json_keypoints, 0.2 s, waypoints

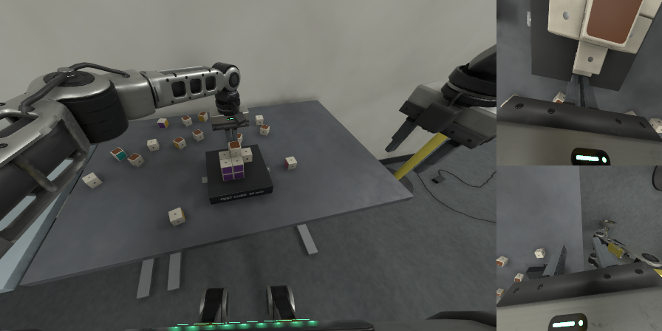R 339 -325 1011, 0 0 -100, -94 -34 0, 51. L 546 38 869, -10 -2 -100, -18 98 0, 7. Base. Head -2 49. Camera 118 -2 1245, 66 -2 -75, -3 -100 0
{"right": {"points": [338.9, -324.2, 1131.2, 372.2, -312.5, 1011.2, 306.0, -336.7, 1011.2]}, "left": {"points": [557.6, 40.5, 988.4, 543.7, 51.4, 869.0, 548.5, 25.2, 869.0]}, "base": [0.0, 0.0, 0.000], "head": [-0.031, 0.850]}

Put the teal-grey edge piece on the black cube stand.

{"right": {"points": [338.9, -324.3, 1131.1, 372.1, -312.6, 1011.1, 305.9, -336.8, 1011.1]}, "left": {"points": [552.3, 39.7, 988.5, 538.4, 51.4, 869.0, 543.5, 23.6, 869.0]}, "base": [0.2, 0.0, 0.000]}
